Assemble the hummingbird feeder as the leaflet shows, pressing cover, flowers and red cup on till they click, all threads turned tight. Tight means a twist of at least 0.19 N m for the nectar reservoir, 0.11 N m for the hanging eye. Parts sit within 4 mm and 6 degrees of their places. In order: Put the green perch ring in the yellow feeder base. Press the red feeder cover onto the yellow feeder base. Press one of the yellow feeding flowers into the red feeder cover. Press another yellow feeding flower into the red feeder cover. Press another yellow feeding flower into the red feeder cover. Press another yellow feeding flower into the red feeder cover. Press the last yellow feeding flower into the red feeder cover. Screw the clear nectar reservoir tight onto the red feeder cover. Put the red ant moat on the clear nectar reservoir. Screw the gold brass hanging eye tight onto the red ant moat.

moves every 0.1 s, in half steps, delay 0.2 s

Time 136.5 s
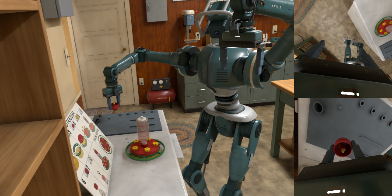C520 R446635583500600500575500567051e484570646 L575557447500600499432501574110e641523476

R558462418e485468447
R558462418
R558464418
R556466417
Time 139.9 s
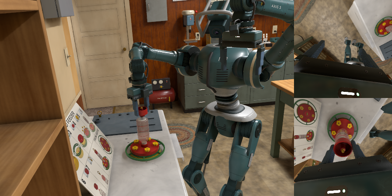C520 R487615507500600500575500567051e487555582 L575557447500600499432501574110e641523476

R500508500
R500514500
R500518500
R500522500
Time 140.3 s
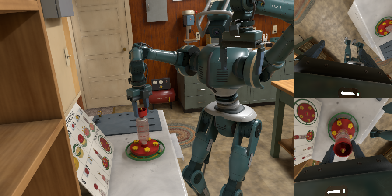C520 R487616507500600500575500567051e487556582 L575557447500600499432501574110e641523476

R500524500
R500528500
R500532500
R500532500
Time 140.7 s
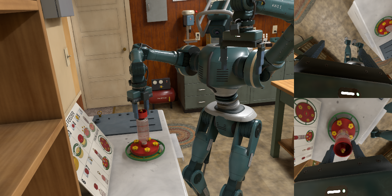C520 R487618507499600500575501567051e486557582 L575557448500600499432501574110e641523476

hold
R500528500
R500522500
R500512500
R500500500
R500494500
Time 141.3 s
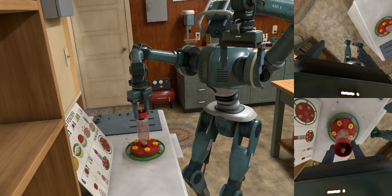C520 R487618507499600500575501566051e486557582 L575557447500600499432501574110e641523476

R502492501
R502490501
hold
hold
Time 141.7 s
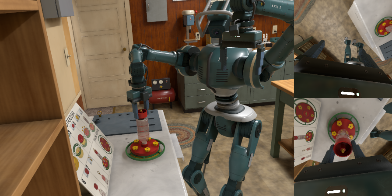C520 R487618507500600500575500567051e486557582 L575557447500600499432501574110e641523476

hold
hold
R500502500
R500508500
R500508500
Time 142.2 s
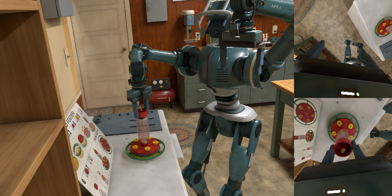C520 R487617507500600500575500567051e486557582 L575557447500600499432501574110e641523476

R500504500500500500515
hold
hold
hold
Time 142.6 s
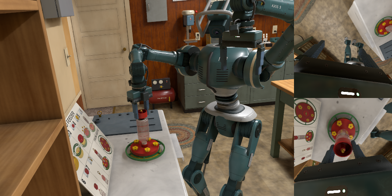C520 R487618507499600500575500567053e486557582 L575557447500600499432501574110e641523476

R500502500
R500492500
R502482501
R500466500
